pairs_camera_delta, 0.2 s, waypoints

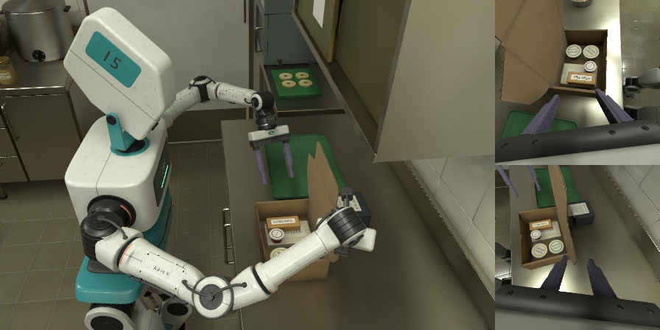R 244 203 1100, 18 31 93, 95 18 -24, 48. L 100 42 1431, 20 97 12, -94 23 -27, 86. Base. Camera 1916, 0 -79 -61

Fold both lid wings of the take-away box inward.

R: position x=+0 y=+0 z=+0 | L: position x=+11 y=-42 z=+12 rotation rx=-1.8 ry=-4.6 rz=-3.8 grip=-31 | base forward=+0 left=+0 turn_left=+0.0
